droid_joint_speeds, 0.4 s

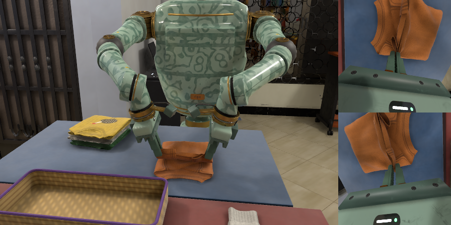R joints 87 14 -94 49 -102 93 -84, 583 -91 60, -20 26 -94, 98 -1 -21, 7. L joints 87 9 -93 46 -104 93 -82, 579 56 58, -20 -26 -94, -98 0 21, 3. Torso joints 291. Base. Camera 1334 49 437, -94 -13 -32, -14 99 0

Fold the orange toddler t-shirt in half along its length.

[-0.06, -0.09, 0.02, -0.20, -0.02, -0.15, -0.07, 0.93, -0.05, -0.09, 0.01, -0.20, -0.03, -0.14, -0.07, 0.97, 0.000, 0.000, 0.000, 0.000]
